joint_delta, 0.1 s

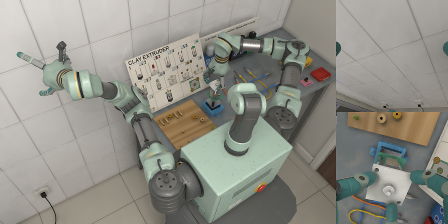R joints 95 60 -96 108 -121 104 -149, 465 -330 191, 2 1 -100, 96 -27 1, 56, tips 0 -33 146, 30 19 147, -34 19 147. L joints 83 -16 34 120 22 -144 102, 571 355 543, 91 24 -35, 25 -97 -2, 142, tips 0 82 147, 71 -41 147, -71 -41 147. Torso joints 450. Base. Camera -254 419 1236, 52 -35 -78, -54 -84 1

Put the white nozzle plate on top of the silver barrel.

R497500500498499497500486t500533484i458474472m543476473 B500500500
